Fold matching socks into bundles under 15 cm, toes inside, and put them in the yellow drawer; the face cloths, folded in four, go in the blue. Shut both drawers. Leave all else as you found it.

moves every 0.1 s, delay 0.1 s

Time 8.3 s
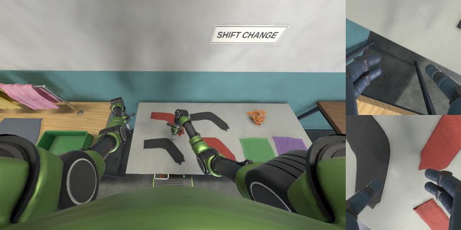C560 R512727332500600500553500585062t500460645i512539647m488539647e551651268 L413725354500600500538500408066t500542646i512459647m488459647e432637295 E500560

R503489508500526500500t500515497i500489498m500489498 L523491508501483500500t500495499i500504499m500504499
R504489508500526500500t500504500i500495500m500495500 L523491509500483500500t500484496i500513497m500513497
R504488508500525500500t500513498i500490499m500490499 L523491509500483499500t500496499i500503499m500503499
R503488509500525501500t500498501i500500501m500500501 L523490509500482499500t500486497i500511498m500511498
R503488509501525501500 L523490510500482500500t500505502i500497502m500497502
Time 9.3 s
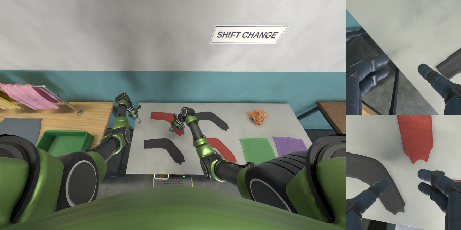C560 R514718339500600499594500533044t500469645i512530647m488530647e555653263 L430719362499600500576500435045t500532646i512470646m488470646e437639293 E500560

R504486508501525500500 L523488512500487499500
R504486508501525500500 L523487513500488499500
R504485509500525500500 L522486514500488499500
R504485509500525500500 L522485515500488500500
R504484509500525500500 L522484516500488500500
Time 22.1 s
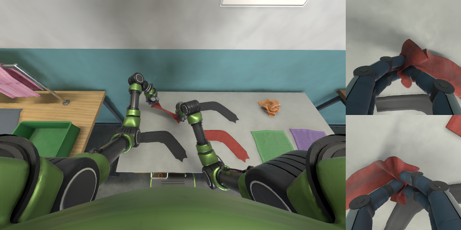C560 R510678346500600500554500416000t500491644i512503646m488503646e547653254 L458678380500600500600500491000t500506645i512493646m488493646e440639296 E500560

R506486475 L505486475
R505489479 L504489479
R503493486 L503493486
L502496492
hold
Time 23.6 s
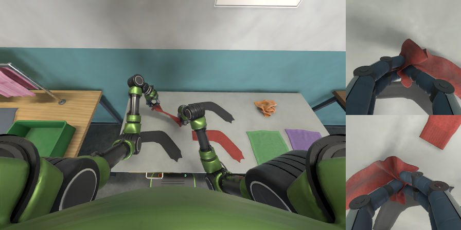C560 R522675338500600500555500416000t500491644i512503646m488503646e560655249 L470675371501600500600499491000t500506645i512493646m488493646e452644290 E500560

B500436501
B500433501
B500431501
B500431500
B500433501
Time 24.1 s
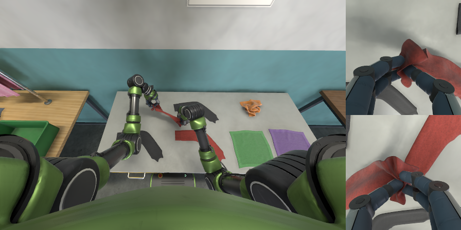C560 R522672337500600500555500417000t500491644i512503646m488503646e556652248 L471672370501600500600499491000t500506645i512493646m488493646e448640289 E500560

B500437501
B500444501
B500452500
B500462500
R497499499 B500472500
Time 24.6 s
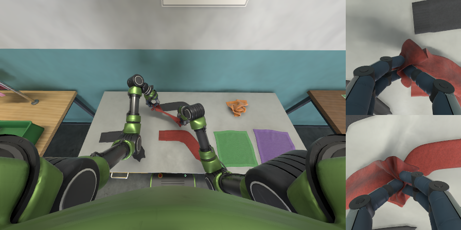C560 R513672341500600500555500416000t500491644i512503646m488503646e548652253 L462671375500600500600500491000t500506645i512493646m488493646e440640293 E500560

B500484501
hold
hold
hold
hold
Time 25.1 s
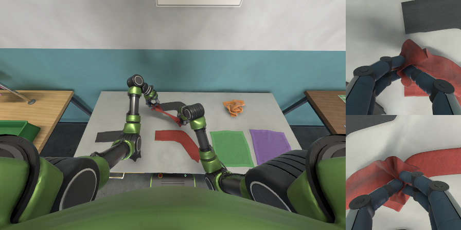C560 R515675339500600500555500416000t500491644i512503646m488503646e552656250 L463676372500600500600500491000t500506645i512493646m488493646e444644291 E500560

hold
hold
hold
hold
hold
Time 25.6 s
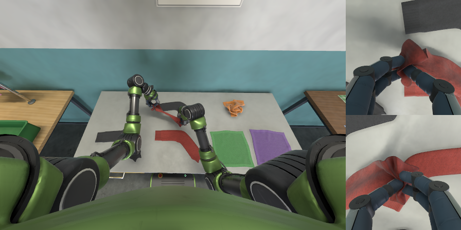C560 R514672336500600500556500417000t500491644i512503646m488503646e551652248 L462672369500600500600500492000t500506645i512493646m488493646e443640288 E500560

R506499495 L505499494
R513499490 L512499488
R522500484500499500500 L520500481500499500500
R527500479 L525500476
R529500477 L527500474500498500500
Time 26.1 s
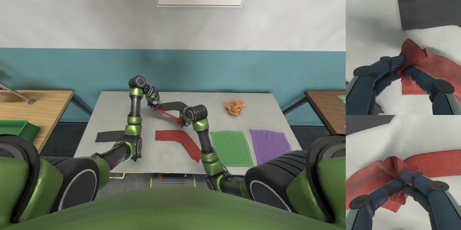C560 R518672334500600500556500417000t500491644i512503646m488503646e553652245 L465672366500600500600500493000t500506645i512493646m488493646e444641286 E500560

R529500477500499500500 L527500473
R527501478 L525501474
R526501479500498500500 L524501475500499500500
R524502479 L522501476500499500500
R523501479 L521501476500498500500
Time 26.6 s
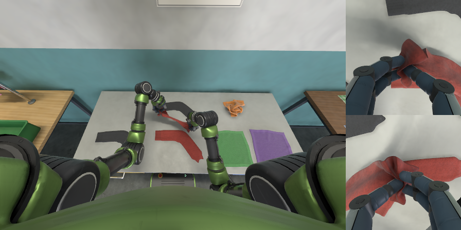C560 R529672326500600500557500418000t500491644i512503646m488503646e555652235 L475672357500600500600500494000t500506645i512493646m488493646e447645278 E500560

R521502480500499499500 L519501477
R519501481500499499500 L517502478
R517502482 L515502480500499500500
R515502483500499500500 L514502480500499500500
R513503483500498500500 L512502481500498500500
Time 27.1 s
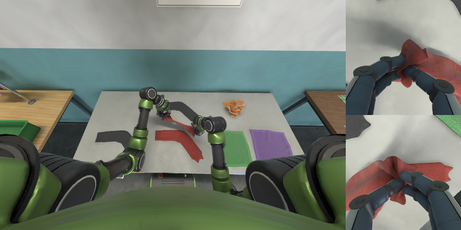C560 R536673319500600500559500419000t500491644i512503646m488503646e556650226 L482673349500600500600500496000t500506645i512493646m488493646e448647271 E500560

R512503483 L511502481
R510503484 L509503482
R509503485500499500500 L508503483500499500500
R507504486500499500500 L507504484500499500500
R506504486500498500500 L505504486500498500500
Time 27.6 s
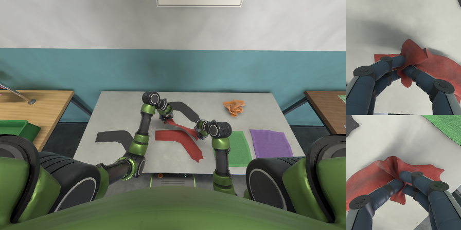C560 R541674313500600500560500420000t500491644i512503646m488503646e554648219 L486674342500600500600500498000t500506645i512493646m488493646e449649265 E500560

R505505486 L504504487
R504505487 L503505487
R501510488 L501509488
R498514490 L499514489
R496520490 L496520490
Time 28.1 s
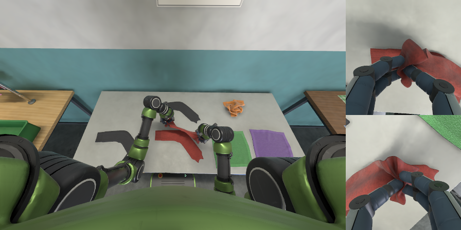C560 R542677309500600500561501421000t500491644i512502646m488503646e553647213 L488676338500600500600500500000t500506645i512493646m488493646e448650261 E500560

R495523490 L494523490
R493522488 L492523488
R492520485 L492521485
R491517483 L491518483
R491516481 L490516481
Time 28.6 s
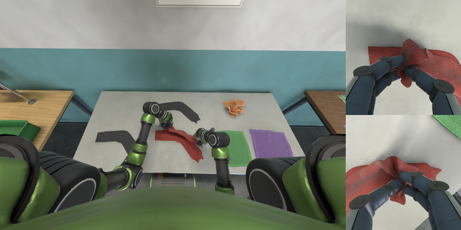C560 R540685304500600500561500421000t500491644i512502646m488503646e556643205 L485685333500600500600500500000t500506645i512493646m488493646e446651252 E500560

R491517482 L490516482
R491517482 L491517482
R491519484 L492518484
R492520485 L492520486
R493522487 L493521488
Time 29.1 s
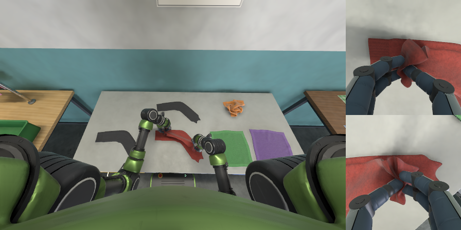C560 R537691299500600500561500421000t500491644i512502646m488503646e559640200 L482691327500600500600500500000t500506645i512493646m488493646e444652246 E500560

R495522490 L494522490
R496522492 L496522492
R497521494 L497522494
R498519496 L498519496
R499516498 L499516497
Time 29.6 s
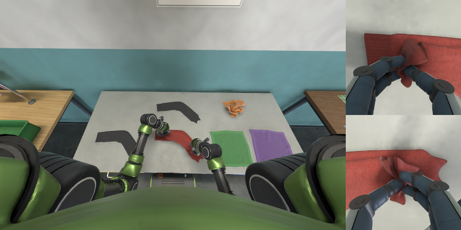C560 R535700295500600500561500421000t500491644i512502646m488503646e563639197 L480700324500600500600500500000t500506645i512493646m488493646e442652241 E500560

L499510498
R499505499
hold
hold
hold
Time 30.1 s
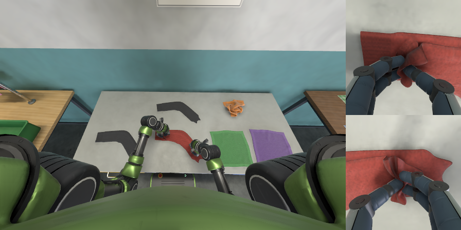C560 R535703295500600500561500421000t500491644i512503646m488503646e564638197 L480703324500600500600500500000t500506645i512493646m488493646e442652240 E500560

hold
hold
R500500500 L500500500
R499500500 L499500501
hold
L499500500
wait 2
R502500500t500527483i500479487m500480488 L499500501t500472482i500522488m500521489
R504500500t500509494i500498496m500498496 L497501503t500492493i500504496m500504496
R506500500t500486500i500520500m500519500 L496501505t500516500i500484500m500484500
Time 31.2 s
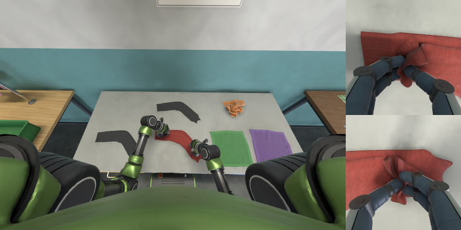C560 R535703295500600500561500421000t500491644i512503646m488503646e564639197 L480703324500600500600500500000t500506645i512493646m488493646e442652240 E500560

R506500499t500478501i500525500m500526501 L495500505t500525501i500477501m500477501
R505500498t500474502i500529501m500528501 L496500504t500528502i500474501m500474501
R504500498t500485502i500517501m500516501 L496500502t500517501i500485501m500485501
R503500497t500495500i500507500m500506500 L496500500t500506500i500494500m500494500
R503500496i500501500 L496500499
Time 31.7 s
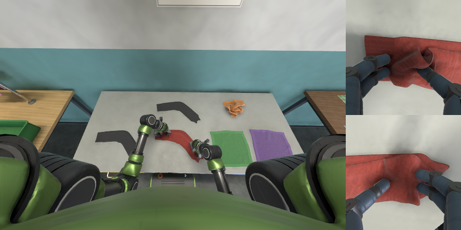C560 R537703295500600500561500421045t500468645i512530646m488530646e561638196 L478703326500600500600500500045t500532645i512470647m488470646e443652241 E500560

R503500496t500501500 L496499499i500501500
R503500496 L496499499t500496499i500503499m500503499
R502500496 L496499500t500492498i500506499m500506499
R502500496 L496500500t500492498i500506499m500506499
R502500496 L496500500t500495500
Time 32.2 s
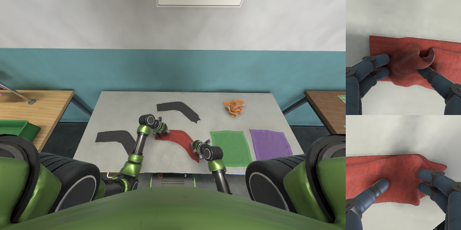C560 R538704294500600500561500421046t500468645i512531646m488530646e560638195 L477703326500600500600500500041t500530645i512471646m488471646e443652241 E500560

R502500496 L496500499m500502500
R502500497 L496500499t500500501
R502499497 L496499499m500501501
R502496498 L497496500i500501501
R501492498m500500501 L498492500i500500501m500500501
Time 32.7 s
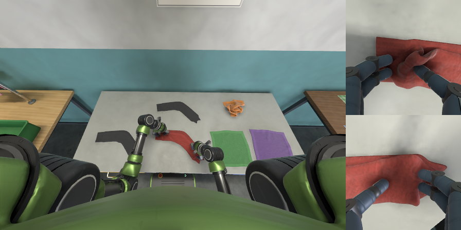C560 R539704293500600500561500421045t500468645i512531646m488530646e559637194 L475704326500600500600500500033t500525645i512475646m488475646e443652241 E500560

R501487499 L499487500
R500482499 L500482499
R500478499 L500478499t500505501i500496500m500496500
R500475499m500500499 L500475499t500506501i500495500m500494500
R500475499 L500475499i500495500
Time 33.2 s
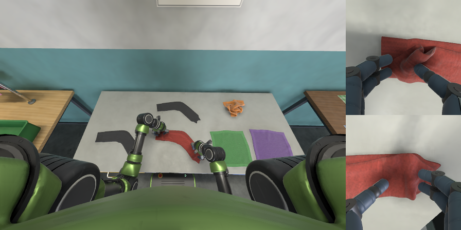C560 R539699292500600500561500421045t500468645i512531646m488531647e559636193 L475699326500600500600500500034t500526645i512475647m488475647e443652241 E500560

R500476499 L500476500t500503500m500497500
R500479500 L500479500
R500483500 L500482500
R500489500
R500493499 L500493499
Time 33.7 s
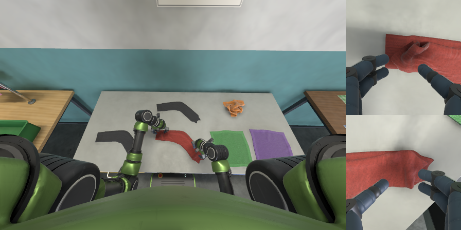C560 R539690292500600500561500421045t500468645i512531646m488530646e559636192 L475690326500600500600500500045t500531645i512470647m488470647e443652243 E500560

R500497499
hold
hold
hold
R500503498
R501507495
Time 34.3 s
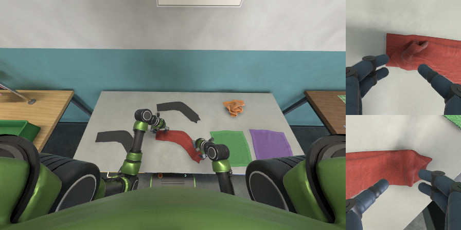C560 R539689292500600500561500421045t500468645i512531646m488530646e559636192 L475688326500600500600500500045t500531645i512470647m488470647e443652243 E500560

R502512493500501500500
R503516491
R503518492500502500500
R503519492
R502520493500502500500
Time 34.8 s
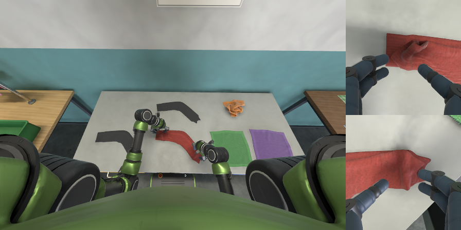C560 R540694289500600500560500420045t500468645i512531646m488530646e558634190 L475688326500600500600500500045t500531645i512470647m488470647e443652243 E500560

R502520495
R501520496
R501519498
R501517498
R501513499
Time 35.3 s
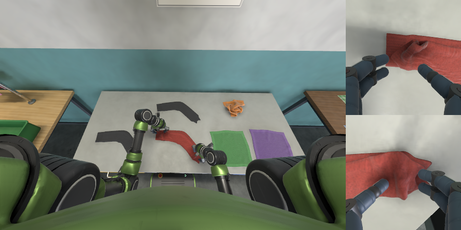C560 R540701288500600500559500419045t500468645i512531646m488530646e558634189 L475688326500600500600500500045t500531645i512470647m488470647e443652243 E500560

R500508499
hold
hold
R500501499
hold
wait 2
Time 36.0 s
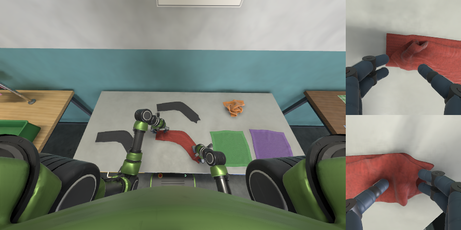C560 R541704288500600500559500419045t500468645i512531646m488530646e558634189 L475688326500600500600500500045t500531645i512470647m488470647e443652243 E500560

R499501501t500504500i500496500m500497500
Rt500505500m500496500
R498502503i500495500
R498502502t500505500i500496500m500496500
R498502503t500505500i500496500m500496500
R498502502t500505500i500496500m500496500
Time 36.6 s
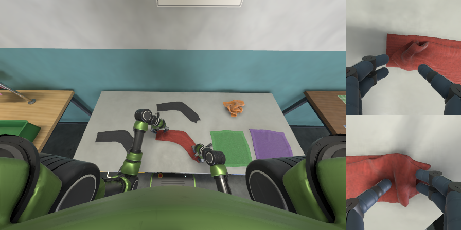C560 R540704289500600501559501419037t500473645i512526646m488527646e558634190 L475688326500600500600500500045t500531645i512470647m488470647e443652243 E500560

R498502503t500505500i500496500m500496500
R498502502t500505500i500496500m500496500
R498502503t500504500i500496500m500496500
R498502502t500504500i500496500m500496500
R498502503t500504500i500496500m500496500
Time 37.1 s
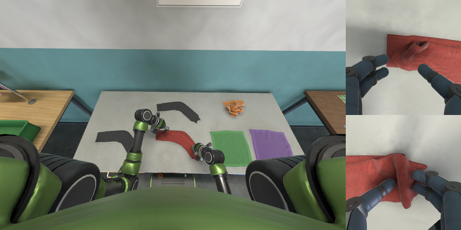C560 R539704290500600501559501419025t500479645i512521646m488521646e560635191 L475688326500600500600500500045t500531645i512470647m488470647e443652243 E500560

R498502502t500504500i500496500m500496500
R498502503t500504501i500496501m500496501
R498502502t500503501i500496501m500496501
R498502502t500504500i500496500m500496500
R498502502t500504500i500495500m500494500
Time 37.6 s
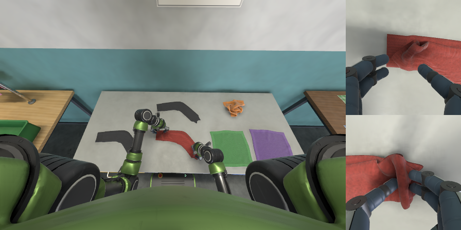C560 R538704291500600501559501419014t500485645i512516647m488516647e561636192 L475688326500600500600500500045t500531645i512470647m488470647e443652243 E500560

Rt500504501i500495500m500494500
R499502501t500504501i500495500m500494500
Rt500504500i500495500m500494499
Rt500506500i500494500m500493499
Rt500501499m500493499
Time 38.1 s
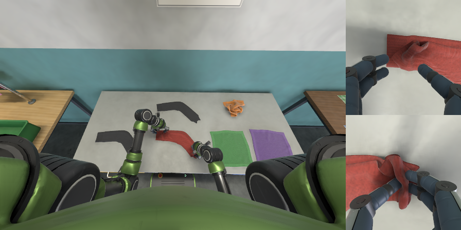C560 R538704292500600501559501419004t500490646i512511647m488510647e561637193 L475688326500600500600500500045t500531645i512470647m488470647e443652243 E500560

Ri500494499m500493499
Rt500500499i500493499m500498499
Ri500493499
Rt500501500i500493499m500499499
Rt500509496i500493496m500490496
Rt500521489i500484491m500480491
Rt500531480i500475485m500472485
Rt500532479i500474484m500472484
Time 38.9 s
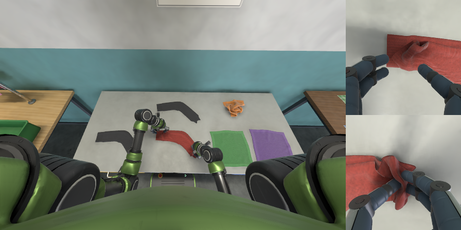C560 R538704292500600501559501419000t500489645i512505647m488507647e561637194 L475688326500600500600500500045t500531645i512470647m488470647e443652243 E500560

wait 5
R500501499
R500497500
R499492500
R498486502
R497480504
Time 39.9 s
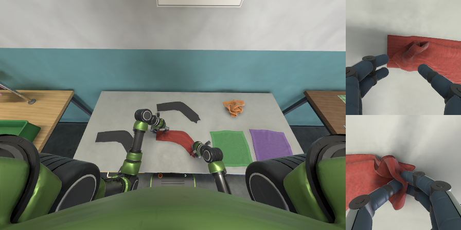C560 R538703292500600500559500419000t500491644i512505647m488506647e561637193 L475688326500600500600500500045t500531645i512470647m488470647e443652243 E500560

R495477507
R493477509
R491479511
R490481513
R489484515
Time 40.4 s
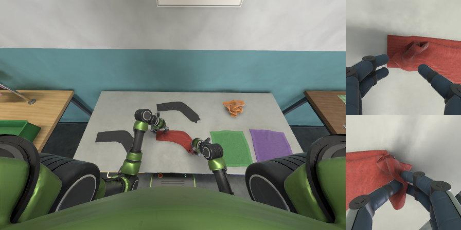C560 R535695296500600500559500419000t500491644i512505647m488506647e564639197 L475688326500600500600500500045t500531645i512470647m488470647e443652243 E500560

R488486517
R488488517
R487490517
R488493515
R490496512
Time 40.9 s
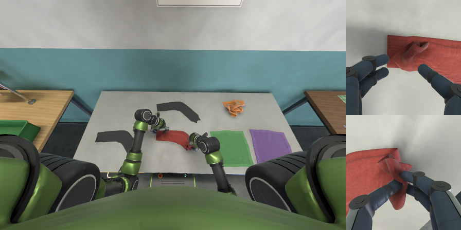C560 R531690302500600500559500419000t500491644i512505647m488506647e565642204 L475688326500600500600500500045t500531645i512470647m488470647e443652243 E500560

R493498508
hold
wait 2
R500499499
hold
R500499500
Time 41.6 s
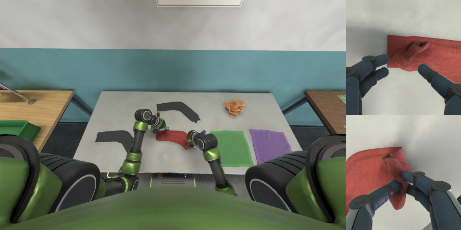C560 R529690304500600500559500419000t500491644i512505647m488506647e565644208 L475688326500600500600500500045t500531645i512470647m488470647e443652243 E500560

R498500503
R495501507
R491503511
R489504514
R487505517
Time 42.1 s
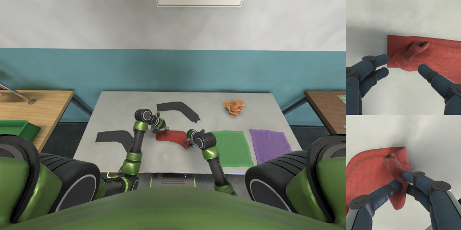C560 R527690307500600500559500419000t500491644i512505647m488506647e564645212 L475688326500600500600500500045t500531645i512470647m488470647e443652243 E500560

R487506517
R487508517
R488510516
R488512515
R489515514
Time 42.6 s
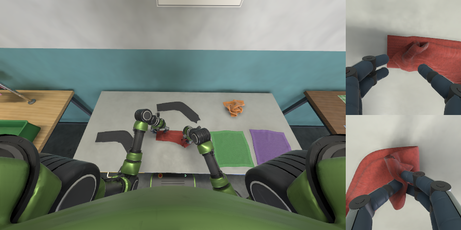C560 R522694314500600500559500419000t500491644i512505647m488506647e563648219 L475688325500600500600500500045t500531645i512470647m488470647e443652243 E500560

R491516512
R492516510
R494514507
R496512505
R498508502
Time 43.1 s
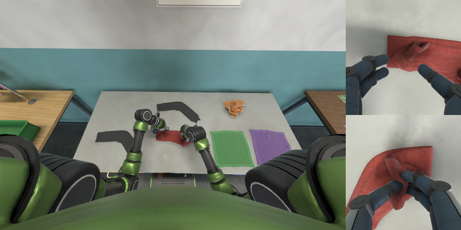C560 R519700318500600500559500419000t500491644i512505647m488506647e562649224 L475688325500600500600500500045t500531645i512470647m488470647e443652243 E500560

R499505501
hold
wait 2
R500499498t500530481i500475485m500474485
R501499497t500521488i500485491m500484491
R502499496t500501497i500504497m500503497
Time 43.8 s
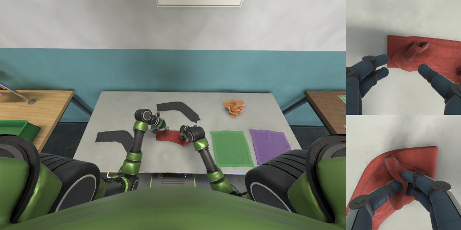C560 R519701318500600500559500419000t500491644i512505647m488506647e562649224 L475689325500600500600500500045t500531645i512470647m488470647e443652243 E500560

R502500496t500486501i500517500m500516500
R502500496t500483501i500519500m500519500
R502500496t500481502i500518501m500518501
R502500496t500492501i500509501m500509501
R502499496t500499501i500503501m500502501
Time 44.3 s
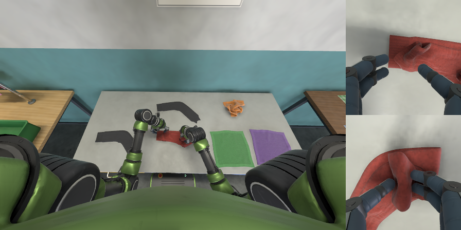C560 R519701317500600500559500419029t500476645i512522646m488522646e562649223 L475688325500600500600500500045t500531645i512470647m488470647e443652243 E500560

R502499496
R502499496i500499500m500499500
R503500496
R502499496
R502497497
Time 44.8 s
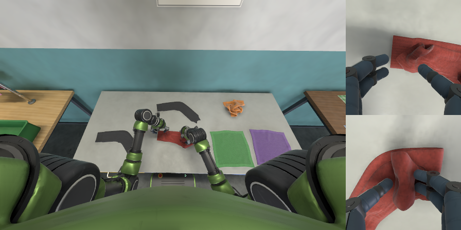C560 R520701316500600500559500419032t500475646i512524646m488524647e563649222 L475688325500600500600500500045t500531645i512470647m488470647e443652243 E500560

R501494498
R500490498
R500487499
R500483499
R500481499
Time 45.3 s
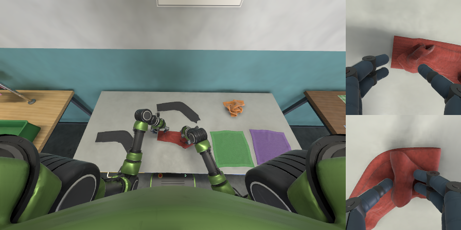C560 R521698315500600500559500419032t500475646i512524646m488524647e563649221 L475688325500600500600500500045t500531645i512470647m488470647e443652243 E500560

R500481499
R500482499
R500484499
R500486499
hold
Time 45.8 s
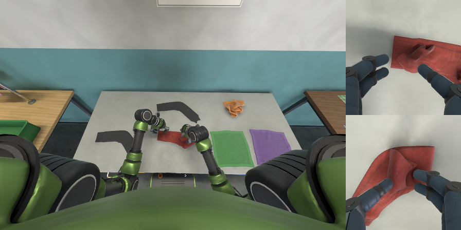C560 R521691315500600500559500419032t500475646i512524646m488524647e562649222 L475688325500600500600500500045t500531645i512470647m488470647e443652243 E500560

hold
hold
hold
hold
R507496501t500496500i500504500m500504500 L500500499t500504500i500496500m500496500
R514493502t500493500i500507500m500506500 L500501499
